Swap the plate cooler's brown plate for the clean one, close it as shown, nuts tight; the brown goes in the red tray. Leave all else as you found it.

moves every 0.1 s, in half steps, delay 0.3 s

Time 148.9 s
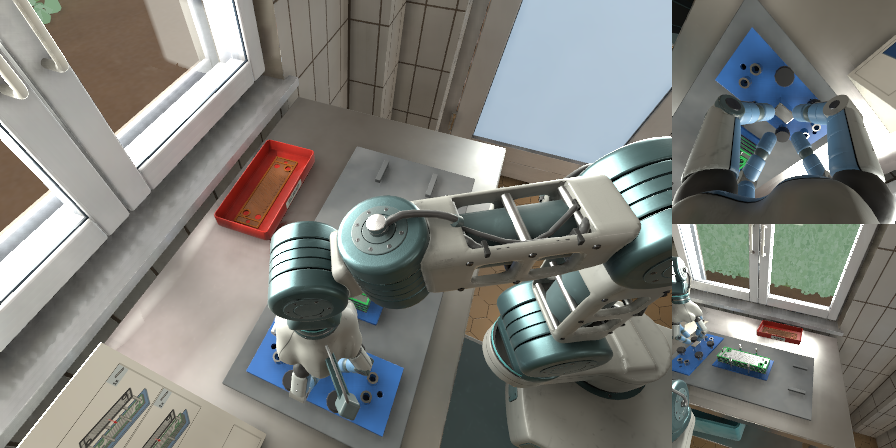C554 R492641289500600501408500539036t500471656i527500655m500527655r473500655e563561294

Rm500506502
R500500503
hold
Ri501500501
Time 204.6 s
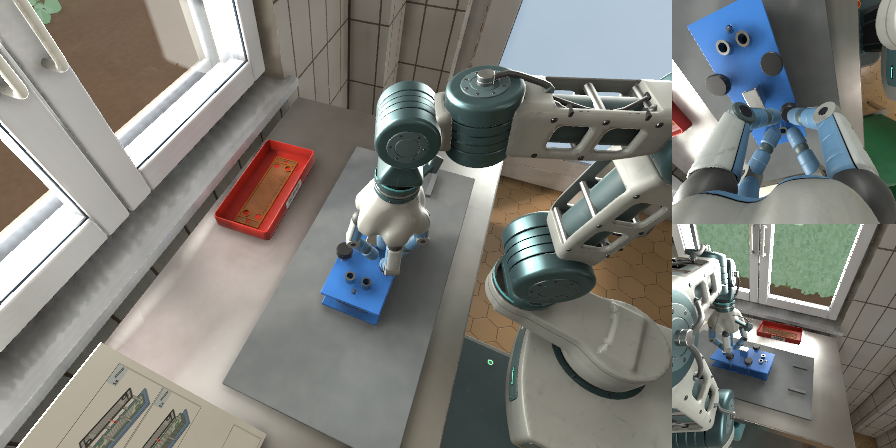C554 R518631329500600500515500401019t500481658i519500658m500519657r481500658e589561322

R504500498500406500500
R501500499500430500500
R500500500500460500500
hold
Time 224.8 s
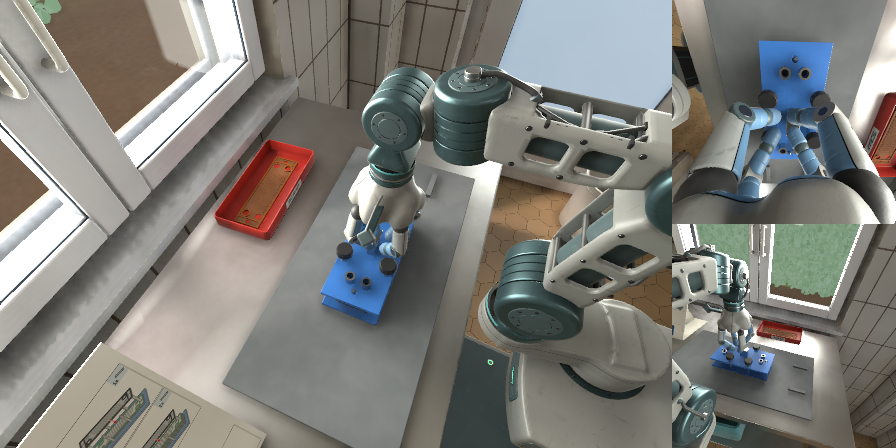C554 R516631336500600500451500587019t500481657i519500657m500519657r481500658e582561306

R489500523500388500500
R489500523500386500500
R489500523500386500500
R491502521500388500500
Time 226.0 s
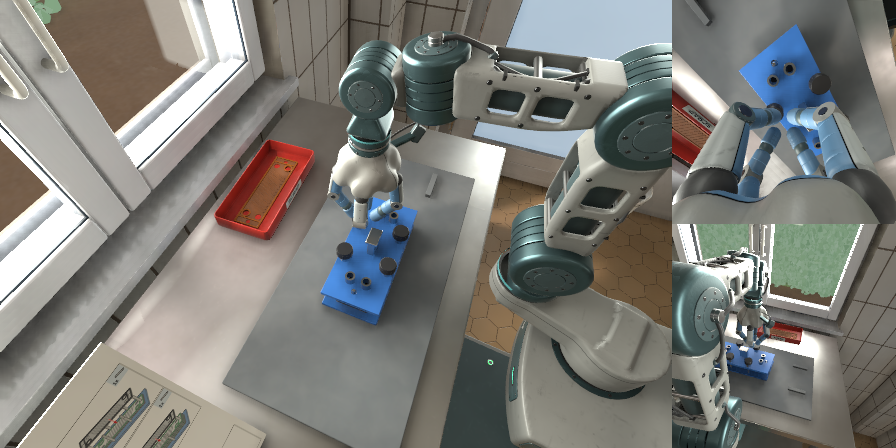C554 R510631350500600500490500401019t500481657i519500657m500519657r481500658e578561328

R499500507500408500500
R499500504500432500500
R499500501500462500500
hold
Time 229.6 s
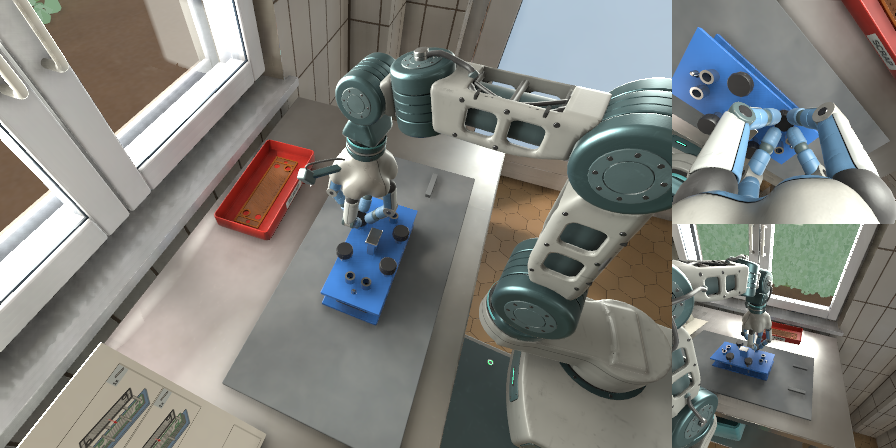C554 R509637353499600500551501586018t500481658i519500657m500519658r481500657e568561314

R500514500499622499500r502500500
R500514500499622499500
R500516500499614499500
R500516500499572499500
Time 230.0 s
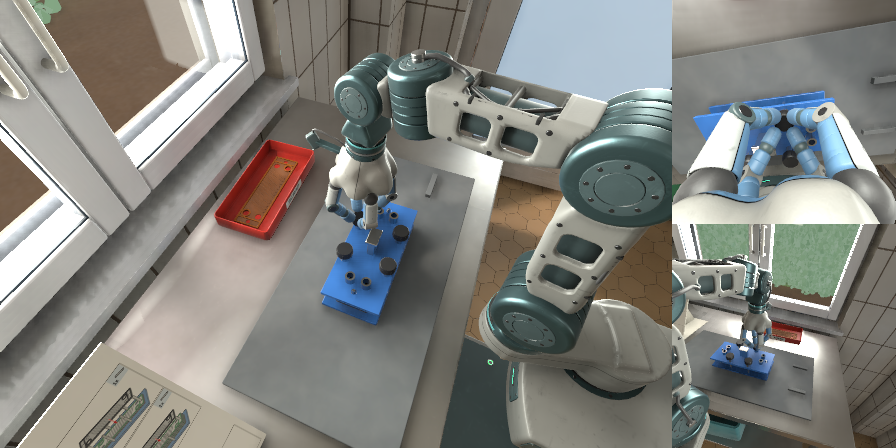C554 R509637353499600500599501513018t500481658i519500658m500519658r481500657e566561310

R500514500499528499500
Rm500501500
hold
Rt500496500i504500501m500504500r499500499
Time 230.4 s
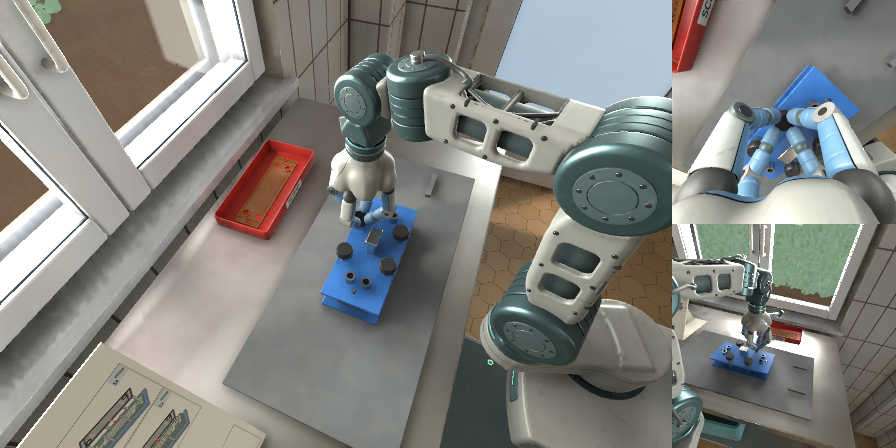C554 R509637353499600500587501450019t500481658i519500658m500519658r481500658e564561308

R500502500i505500501m500504500
R500490500500492497500t500496500m500505500r498500499
R500488500500450500500i504500501m500502500r498500500
R500494500500406500500t500501500i501500499m500499500
R501500501500384500500t500501500i499500499m500499500
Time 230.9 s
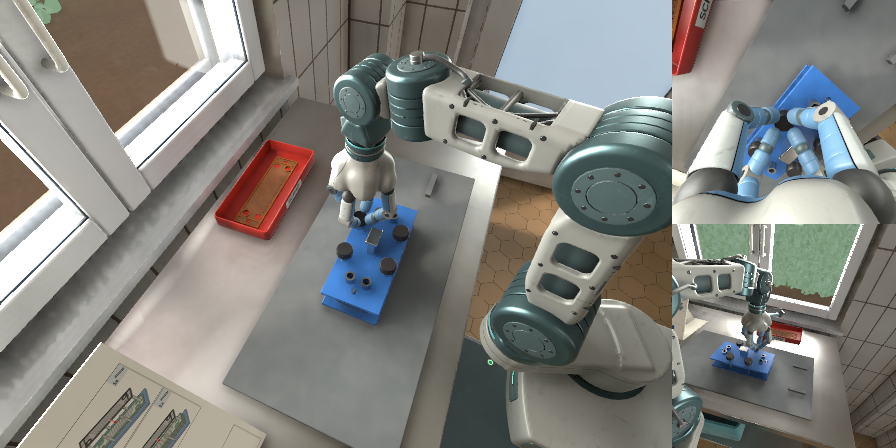C554 R509637353500600500586500449024t500478658i520500658m500521657r480500657e564561308

R500500500500380500500
R500500500500380500500
R501500501500380500500t500503500i496500500m500496500r503500500
R501500501500378500500t500507497i489500495m500489495r510500496
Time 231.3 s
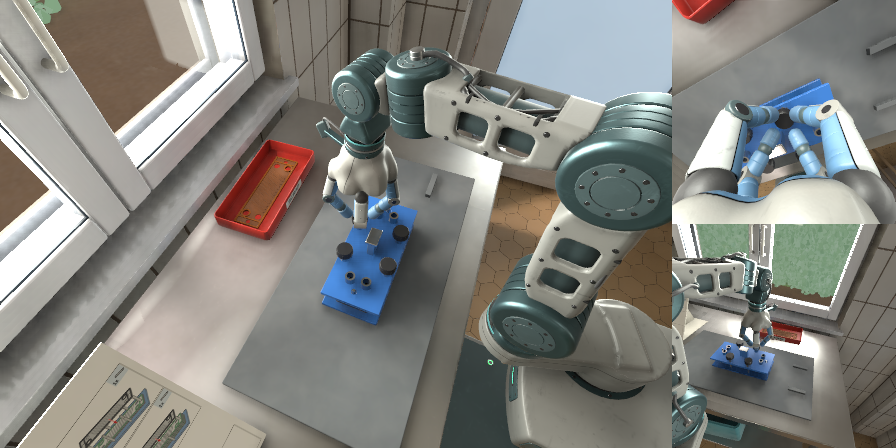C554 R508635353500600500600500505026t500478658i523500658m500522657r479500657e565561309

R500500500500378500500t500503500i497500500m500497500r502500500
R500500500499380499500t500508496i488500494m500488494r511500494
R500500500499380499500t500498501i503500502m500504502r497500502
R500500500500380500500t500506497i491500495m500491496r509500496
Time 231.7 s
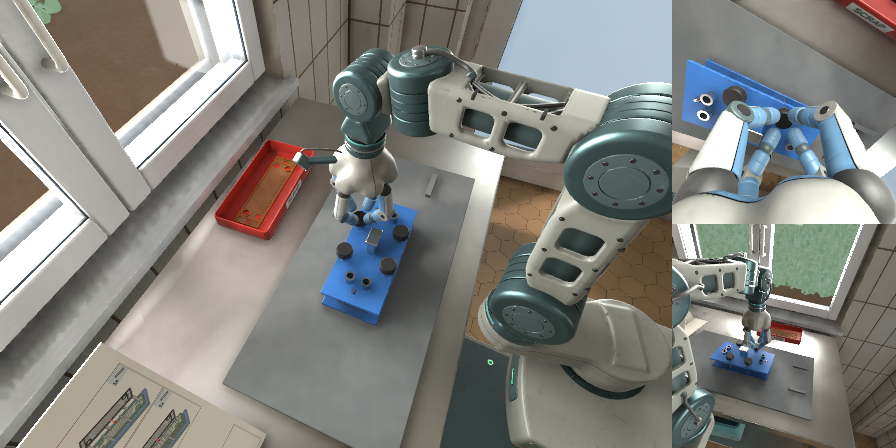C554 R509635353500600501558500582018t500481657i519500657m500518656r482500656e568561312

R500500500500380500500t500496502i506500503m500506503r494500503
R500502500500380500500t500497502m500505503r495500503
R500502503499380499500
R501500501499380499500
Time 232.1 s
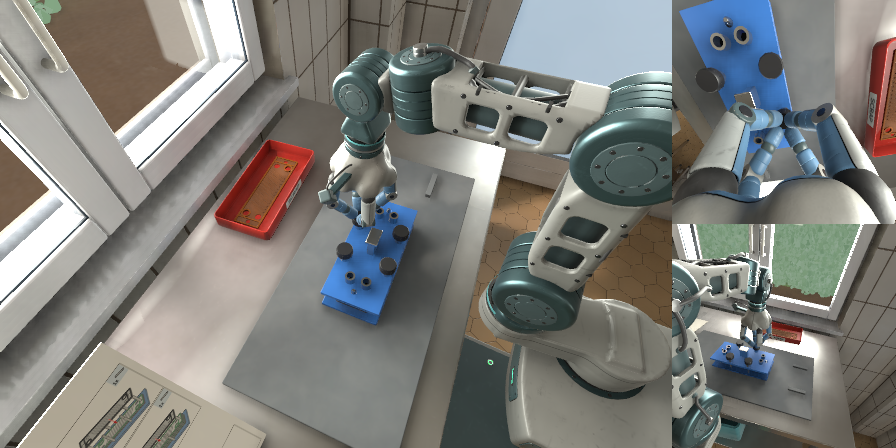C554 R509635353500600500472500596010t500485655i513500655m500514655r487500655e570561316

R500500500500380500500
R500500500500380500500
R500500500500380500500
R500500500500380500500
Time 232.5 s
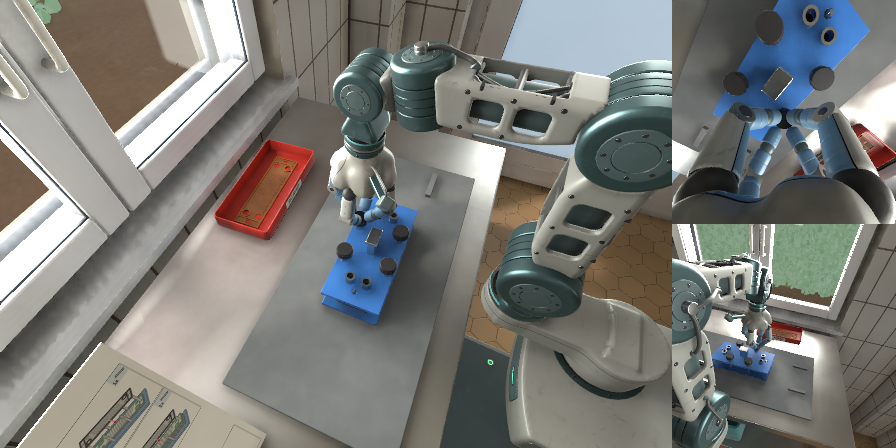C554 R509635353500600500407500538017t500482657i518500657m500518657r482500657e572561321

R500500500500380500500
R500500500500380500500
R500500500500380500500
R500500500500378500500
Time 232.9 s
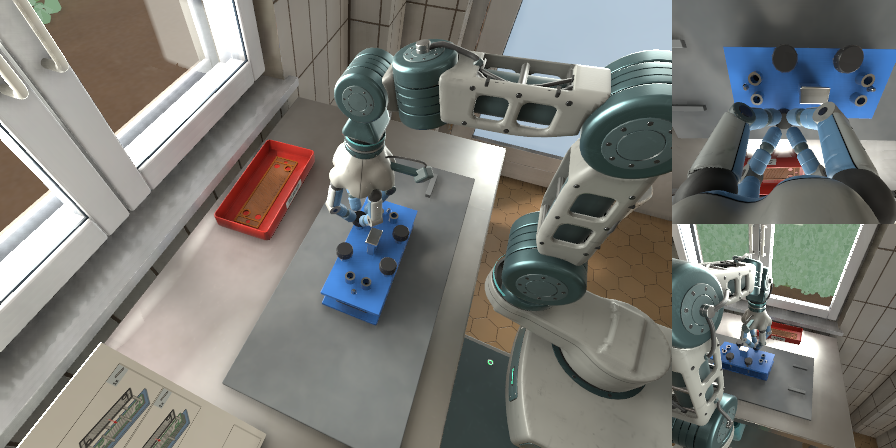C554 R509635353500600500413500451018t500482657i518500657m500518657r482500657e574561325

R500500500500378500500
R500500500500380500500
R500500500500380500500
R500500500500380500500
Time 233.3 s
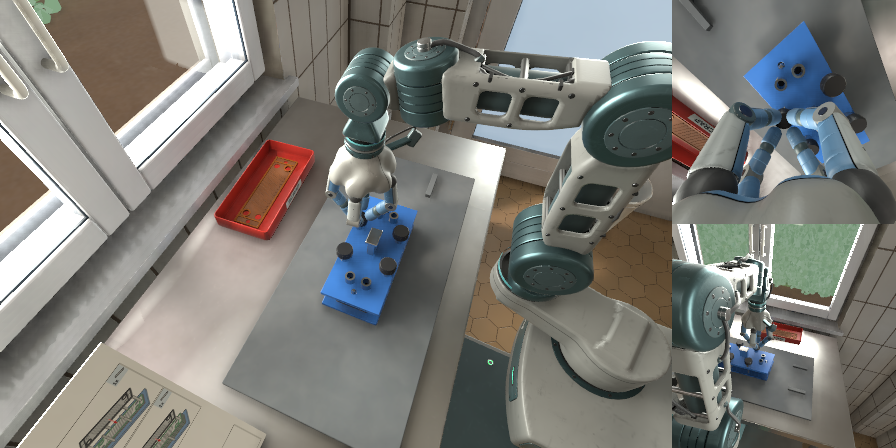C554 R509635353500600500484500401018t500482657i518500657m500518657r482500657e576561330

R500500500500388500500
R500500500500430500500
hold
R500500500499496501500
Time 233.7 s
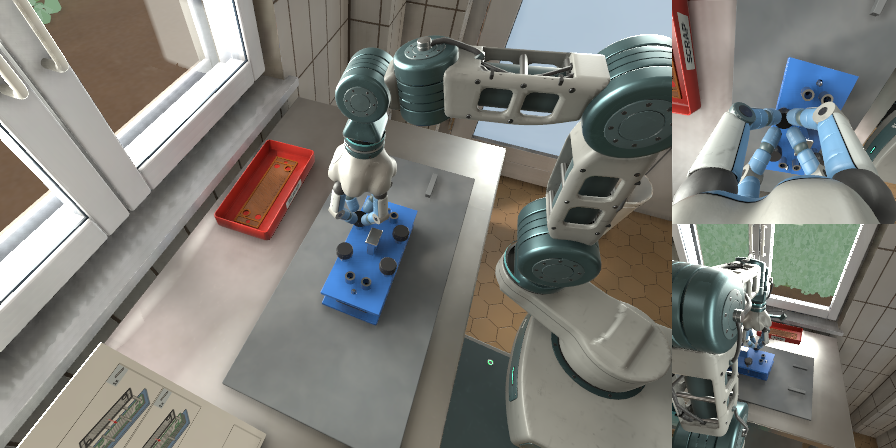C554 R508635353500600500568500426018t500482657i518500657m500518657r482500657e577561333

hold
hold
R500512500
R500524500500508500500
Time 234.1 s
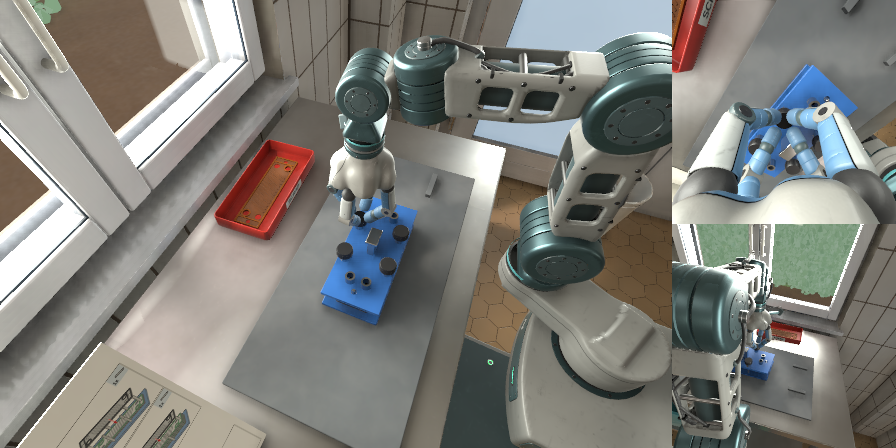C554 R508635353500600500587500451018t500482657i518500657m500518657r482500657e578561334

R500518500500550500500
R500516500501596499500r499500500
R500516500500618497500i501500501
R500516500499622499500
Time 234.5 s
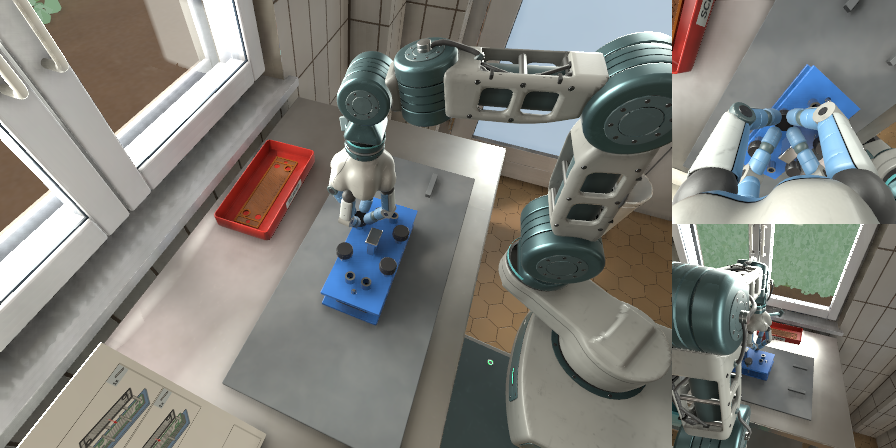C554 R509637353499600500584501445017t500482657i518500657m500518657r482500657e577561334

R500516500499622499500t500499501
R500514500499622499500m500501501r499500501
R500514500499622499500i501500502
R500516500499622499500
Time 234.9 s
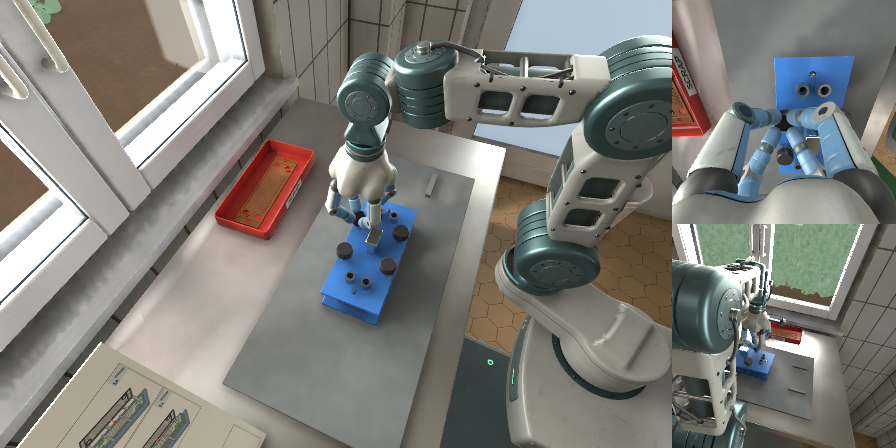C554 R508637353499600500525500403017t500482657i518500657m500518657r482500657e577561332

R500516500499622499500
R500516500499622499500
R500516500499624499500t500498501
R500516500499624499500i502500502m500501501
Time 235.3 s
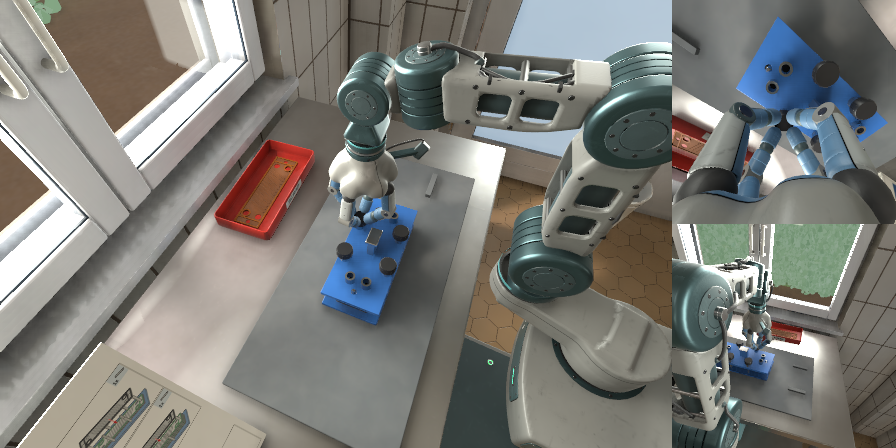C554 R509637353499600500431499427018t500482657i518500657m500518657r481500657e575561327

R500516500499622499500
R500516500499622499500
R499516499499622499500i503500501r499500501
R500516500499622499500t500499500
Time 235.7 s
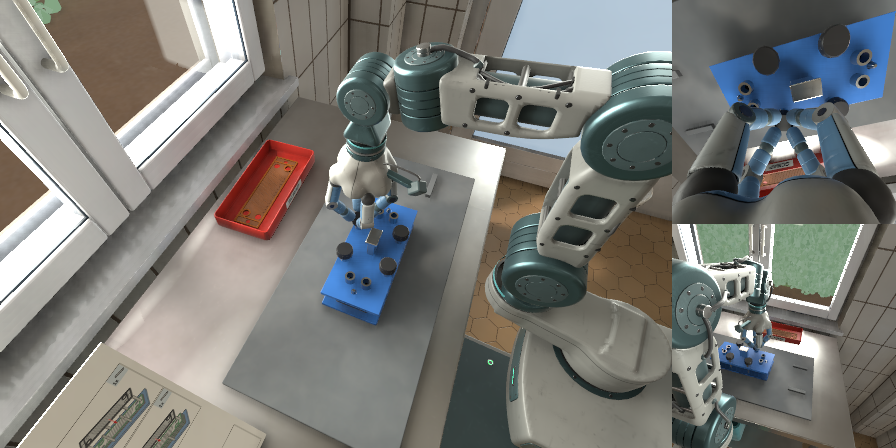C554 R509637353499600500400499509018t500481658i518500658m500519658r481500657e573561322

R500516500500622497500
R500516500500622497500
R500516500499622499500
R500516500499622499500
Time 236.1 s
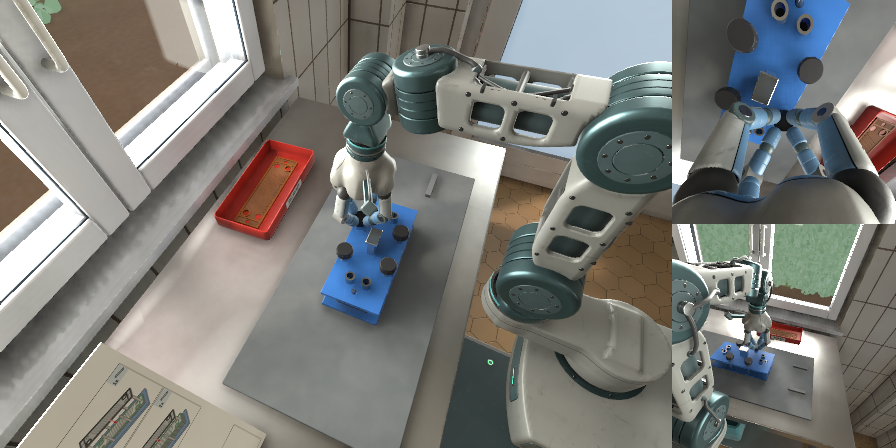C554 R509637353499600500436499577019t500480658i518500657m500518658r481500658e571561319

R500516500499622499500t500501500
R500516500499624499500m500502500
R500516500499624499500i503500501
R500516500499622499500
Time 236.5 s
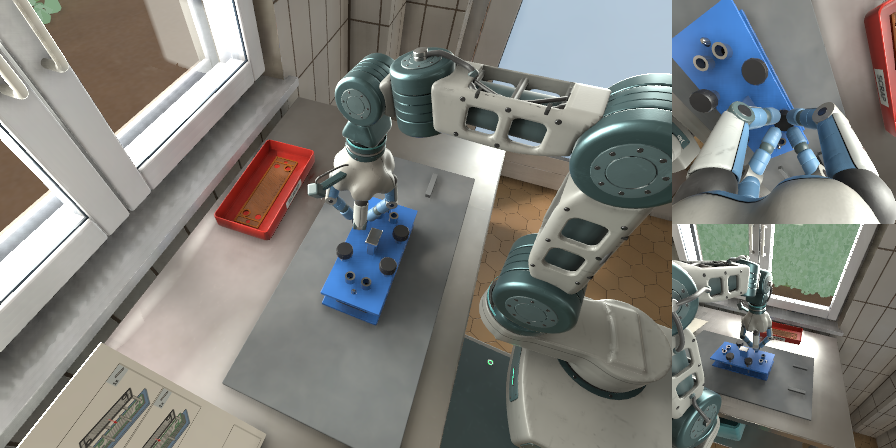C554 R509637353499600500520500598019t500480658i518500657m500518658r481500658e569561315

R500514500499622499500
R500514500499622499500t500501500m500501501
R500514500501622499500i503500502
R500514500501614499500r499500500
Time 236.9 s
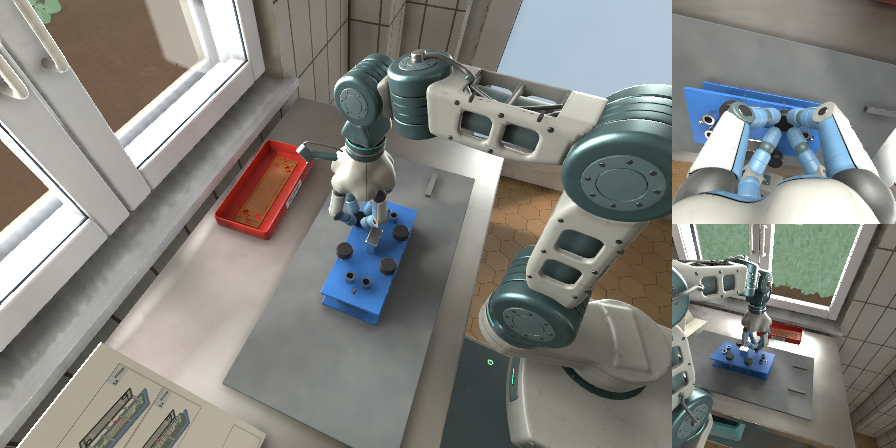C554 R509637353499600500589501545019t500481658i518500657m500519657r481500658e566561311

R500514500499572499500
R500514500499528499500m500501501
hold
Rm500501502
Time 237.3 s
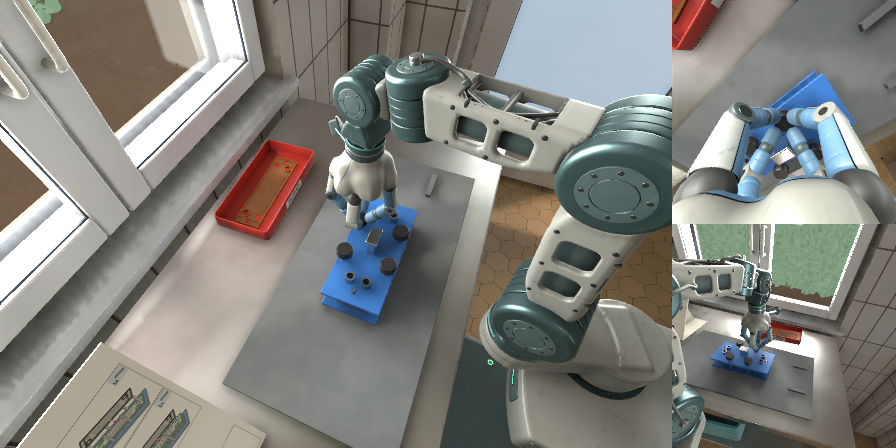C554 R508637353499600501592501460019t500481658i519500657m500519657r481500657e564561308

R500512500t500498499i507500502m500505502r496500501
R500502500t500497499i508500502r495500500
R500490500499492499500i508500502m500506501r495500501
R500488500500450500500t500498500i502500500m500503500r498500500
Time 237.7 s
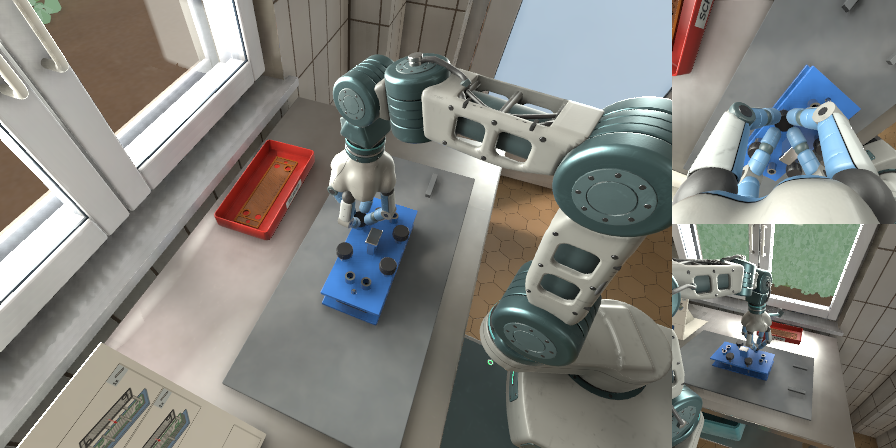C554 R508637353500600501586501449019t500481658i518500657m500519657r481500657e564561308

R500494500500406500500i498500499m500499499r501500500
R501500501500384500500t500500501i496500499
R500500500500380500500i497500499
R500500500500380500500i498500499
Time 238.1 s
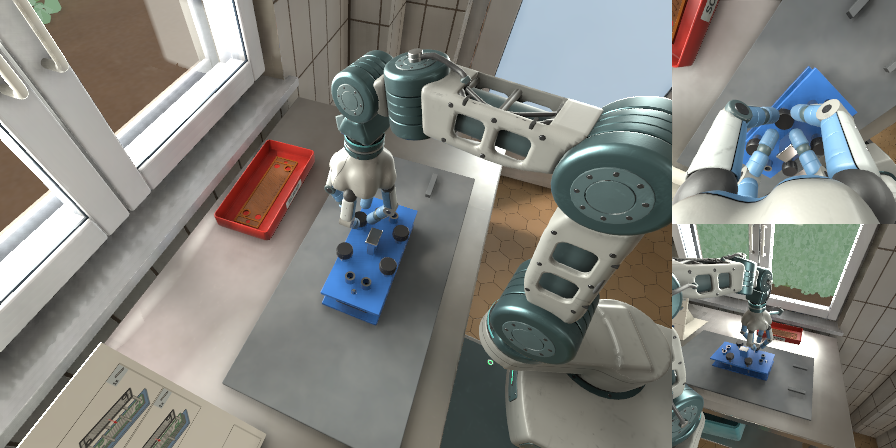C554 R508636353500600500593500463027t500478657i526500659m500524659r476500658e564561308

R500500500500380500500t500502500i498500499m500498499r501500500
R500500500500378500500t500508497i487500495m500487495r512500495
R500500500499378499500t500503500i497500500m500496500r504500500
R500500500499380499500t500509496i487500494m500486494r514500494
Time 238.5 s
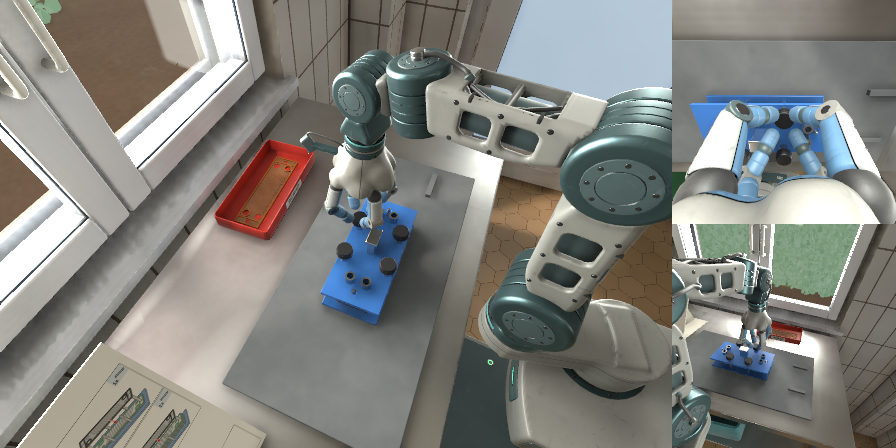C554 R508636353500600501588500548026t500478658i523500658m500523658r478500658e566561311

R501500501500380500500t500498501i503500502m500503502r497500502
R501500501500380500500
R500500500500380500500
R499502501499380499500
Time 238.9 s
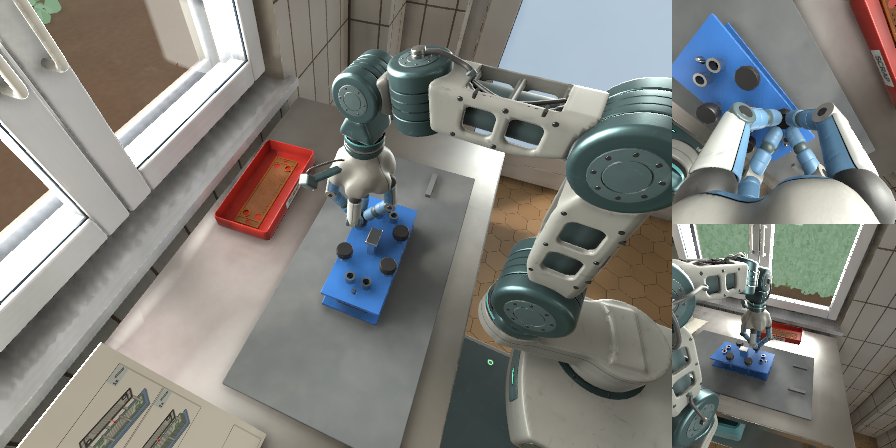C554 R508636353500600500505500600008t500486655i513500654m500512655r488500654e569561315

R500500500499380499500
R500500500500380500500
R500500500500380500500
R501500501500380500500
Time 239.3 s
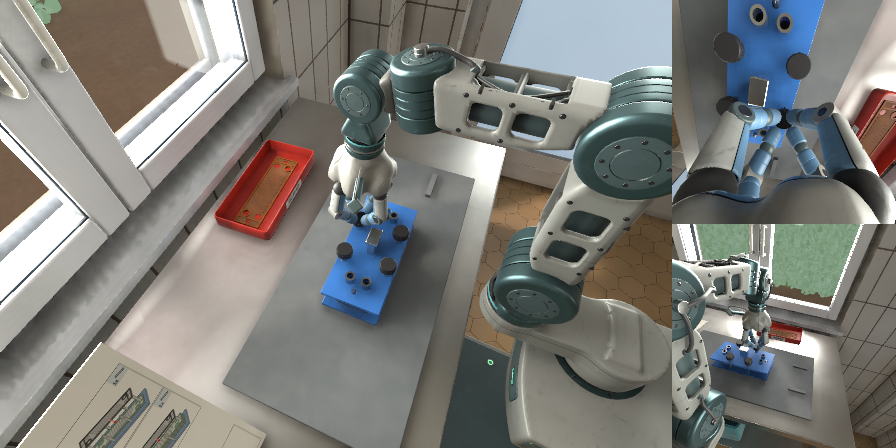C554 R508636353500600500433500574018t500481657i518500657m500518657r482500657e571561318

R500500500500380500500
R500500500500380500500
R500500500500380500500
R500500500500380500500
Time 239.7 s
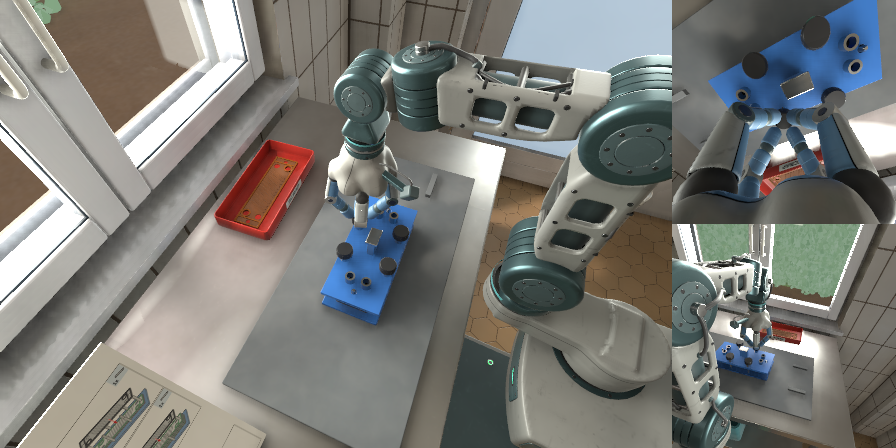C554 R509636353500600500401500483018t500481657i518500657m500518657r482500657e574561324

R500500500500380500500
R500500500500380500500
R500500500500380500500
R500500500500380500500
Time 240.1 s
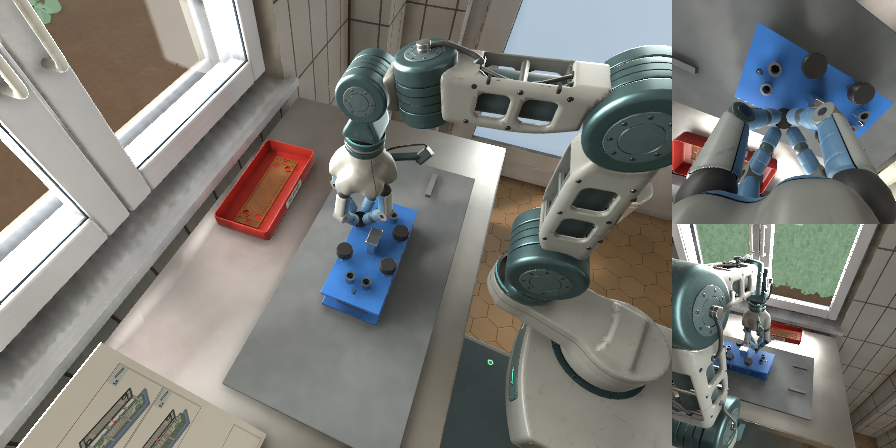C554 R508636353500600500443500418018t500481657i518500657m500518657r482500657e575561327

R500500500500378500500
R501500501500378500500
R501500501500388500500
R500500500500430500500
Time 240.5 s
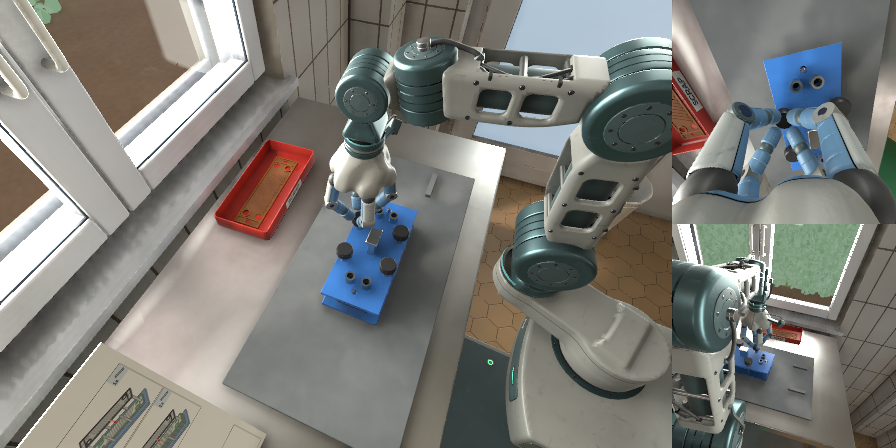C554 R508636353500600500528500404018t500481657i518500657m500518657r482500657e577561332

hold
hold
hold
R500512500
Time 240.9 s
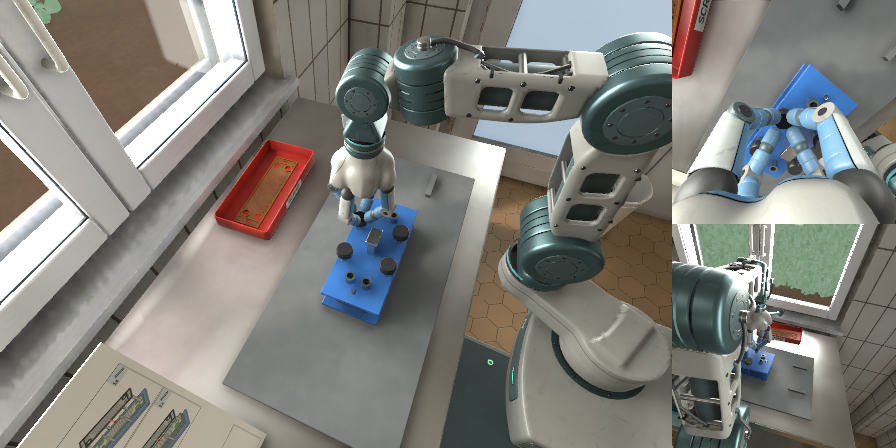C554 R509636353501600500586500449018t500481657i518500657m500518657r482500657e577561334

R500524500500508500500
R500520500500550500500
R500516500500594500500
R500516500500616500500i501500501m500501501
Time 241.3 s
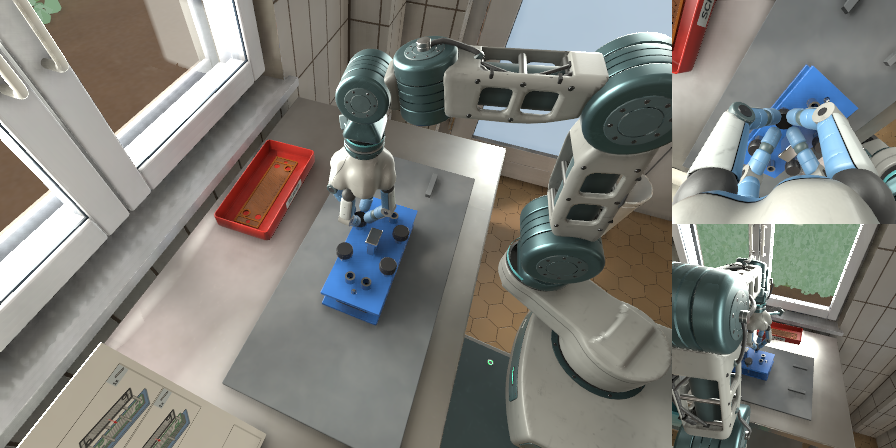C554 R508636353500600500587500450018t500481657i518500657m500518657r482500657e577561334

R500514500499622499500
R500514500499624499500m500502501
R500516500499622499500t500500501i502500501
R500516500499622499500
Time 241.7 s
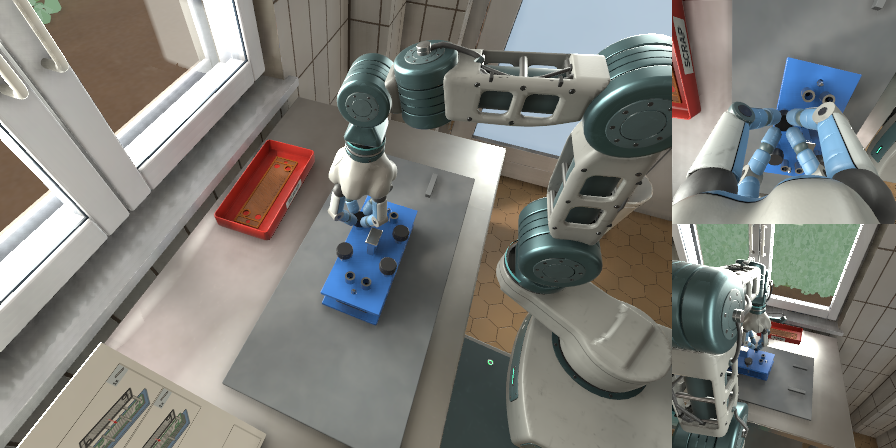C554 R509637353499600501546501411018t500481657i518500657m500518657r482500657e577561332

R500516500499622499500
R500516500500622497500r499500501
R500516500500622497500
R500516500499622499500i502500502
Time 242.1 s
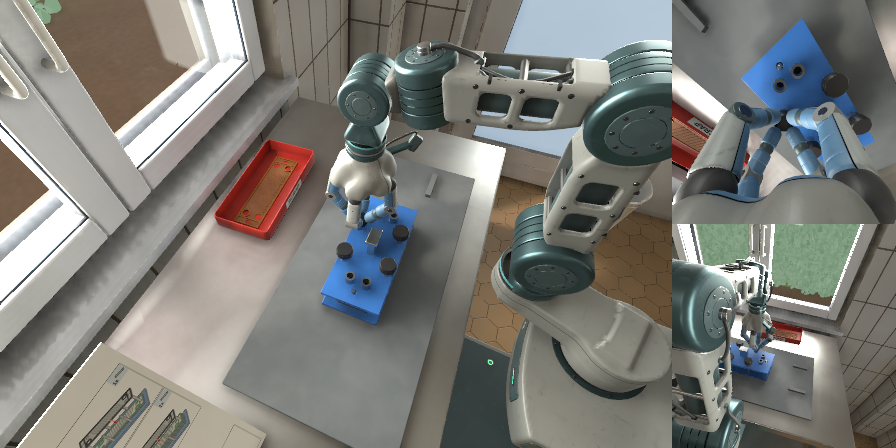C554 R509637353499600500459500409018t500481658i518500657m500518657r481500657e576561329

R500516500499622499500
R500516500499624499500
R500516500499624499500
R500516500499622499500m500502502
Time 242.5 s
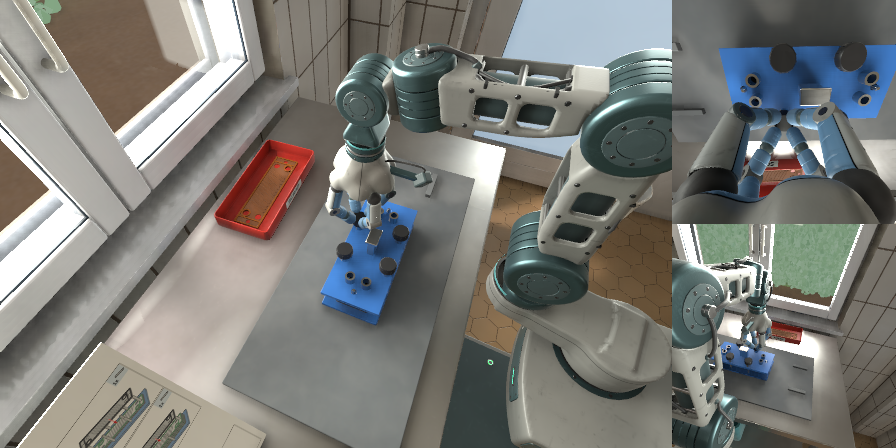C554 R509637353499600500403499475018t500481658i518500657m500518657r481500657e574561325

R500516500499622499500
R500516500499622499500i503500502
R500518500500622497500
R500518500500622497500
